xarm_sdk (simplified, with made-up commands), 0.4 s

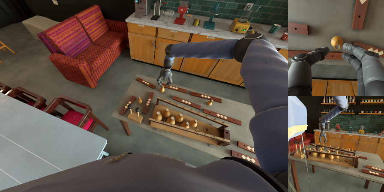R 859 -156 123, 0 0 -100, 32 95 0, 37, tips 0 -30 176, 15 29 178, -15 29 178. Base. Camera 132 -1 935, 57 3 -82, 5 -100 0
arm.set_servo_cartesian([858.6, -156.2, 123.2, 179.9, -0.2, 161.5])
arm.set_gripper_position(204)
arm.move_thumb(0.0, -30.2, 176.4)
arm.move_index(15.2, 28.8, 177.6)
arm.move_middle(-15.2, 28.8, 178.1)
base.move(0.0, 0.0, 0.0)

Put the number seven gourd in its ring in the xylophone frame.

arm.set_servo_cartesian([858.4, -157.4, 116.3, 179.7, 0.3, 161.5])
arm.move_thumb(0.0, -30.3, 176.4)
arm.move_index(15.2, 28.9, 177.6)
arm.move_middle(-15.2, 28.9, 178.0)
